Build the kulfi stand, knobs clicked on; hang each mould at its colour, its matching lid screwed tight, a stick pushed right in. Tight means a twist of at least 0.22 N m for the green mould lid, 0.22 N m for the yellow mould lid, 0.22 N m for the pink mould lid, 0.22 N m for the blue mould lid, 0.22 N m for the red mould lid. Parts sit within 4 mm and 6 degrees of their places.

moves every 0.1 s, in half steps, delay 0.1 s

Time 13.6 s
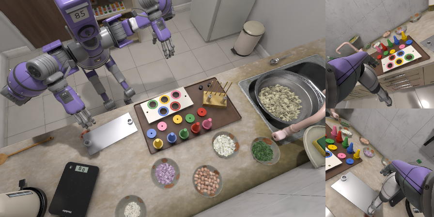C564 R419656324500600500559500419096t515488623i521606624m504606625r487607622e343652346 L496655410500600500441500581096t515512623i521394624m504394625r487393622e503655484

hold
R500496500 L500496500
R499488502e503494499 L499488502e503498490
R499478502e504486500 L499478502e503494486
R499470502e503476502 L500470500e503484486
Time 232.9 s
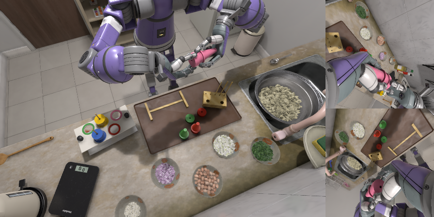C564 R525614352587500549498600504040t513517624i526570625m508575625r489543556e431628363 L532614357413508451465421550032t517478624i523430625m504431625r490457556e608635433

hold
Rt513544483i495478493 Lt495460484
R500500500500500500500
hold
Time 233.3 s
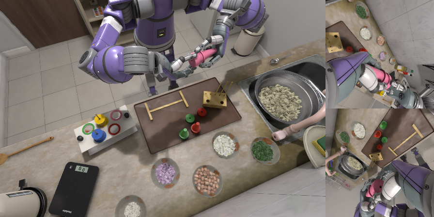C564 R525614352587500549499600502040t514517624i526570625m508575625r489543556e431629363 L532614357413508450465420549032t517478624i523430625m504431625r490457556e608635433

hold
L500500500t494460484m501519492
Rt513542484i496479493m498477491
R499500502498500499500t507521496i497490498m499489497
R500498504485500494500t500499500i500501500m500500501 Lt493460483
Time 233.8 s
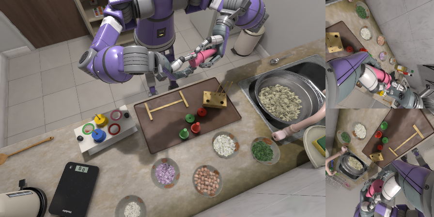C564 R525614352587500549500600501040t515517624i525571625m507575625r489543556e431629364 L532614357414508450465420549032t517478624i523430625m505431625r490457556e608635433

R500498504483500493500m500501500
Rt501499500i500501500m500501500
Rt501498500i500502500m500500499 Lt505462485i498516494m500522491
Rt500496500i500504500m500501499 Lt512462487i498514495
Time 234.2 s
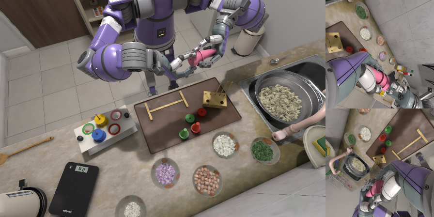C564 R525614352587500549504600492045t514516624i526572625m508579626r489543556e429630364 L532614357413508451464421550030t501476622i524435625m506429625r490457556e608635433

R497500501t501493500i499509500m499506499r500498504 L504500500t514462486
R490500497t501492500i499512500m498510499r501497506 L510500503t514461486
R487500495t501495500i499509500r501497507 L514500508
R486500492t500498500m499502500r500499506 L517500510t514461485
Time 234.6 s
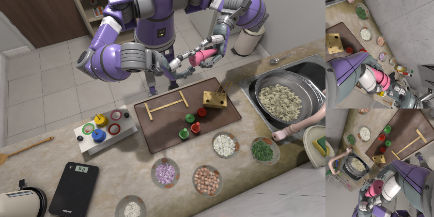C564 R524614352587500549504600493061t515508624i525583625m507587625r490540560e428629364 L533614357414508450464421550031t504477623i525434624m507429625r490457556e609635434

R490500494i499501500m500497500r500500504 L514500508
R495500497 Lt514461485i497515495
Rt500501500
Rr500500501 L500500500
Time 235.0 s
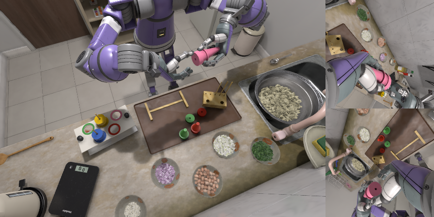C564 R522614351587500549504600493063t515508624i524585625m507586625r490540565e427630365 L535614359414508450464421550032t511477623i525432625m507429625r490457556e610635437

Li497518494
Rt500499500i500502500m500498500
Rt500495501i498507501m499486496
Rt500487500i495514500m498470481
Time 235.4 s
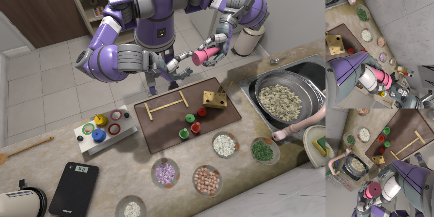C564 R522614351587500549504600493063t515508624i524586625m507584625r490540566e427630365 L535614359414508450464421550032t513478624i524432625m506430625r490457556e610635437

Rt500483499i494516499m499465463
Rt500486498i494512497m501474461
Ri496506498
Rt500497499
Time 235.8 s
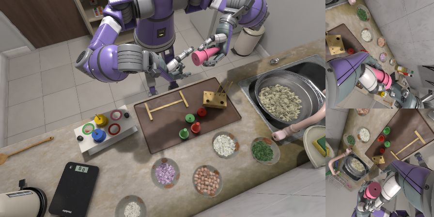C564 R522614351587500549504600493069t515490623i517604624m506545585r490540566e427629365 L535614359414508450464421550032t513478624i524432625m506430625r490457556e610635437

Rm500499494 Lt508460484
Rm500500495
Rm500500496
Rt500510502i500489502m500500498 L503500499502498501500
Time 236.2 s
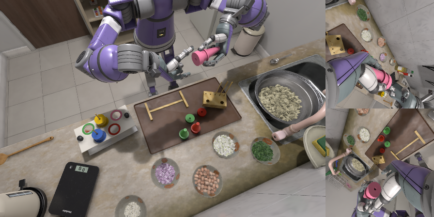C564 R522614351587500549504600493071t515488623i515606624m506543576r490540566e427629365 L535614359414508450464421550032t515478624i524432625m506430625r490457556e610635437

Rt500515501i500483500 L510500499504498505500
R503502499498498499500t500516498i500484496 L524500498511496509500
R508508502494494499500t500512493i500488489 L540500495517492514500
R516516504487488499500t501511485i501488484 L555500492523488520500
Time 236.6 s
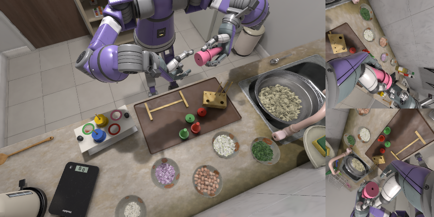C564 R522614351586501550504600492045t515505623i515587622m506543575r490540566e427630365 L539614358415507448467417544032t515478624i524432625m506431625r490457556e611635438

R526524508478480501500t501509486i501490488 L568502490532486525500
R536532509471474502500t501510490i501490494 L576500488535484527500
R546538512465468501500t501512495i501491498 L580500488536484530500
R548542513461464500500i502488500 L579500487536484530500
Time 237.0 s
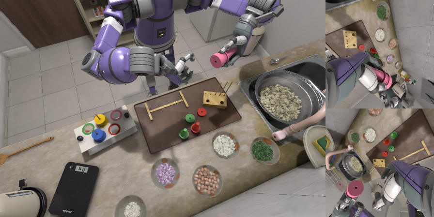C564 R528621353577511563507597475025t516518608i516573608m506543575r490540566e433630363 L554614356420504440480404520032t515478624i524432625m506431625r490457556e612634441

R547542515459464499500t501510499i501495500 L576500488535484527500
R547540515459464499500i501495500 L570498490532484525500
R547540515457466498500t501505500 L562498489528486523500
R544538516457466498500t500498500i500497499 L548500493522490517500
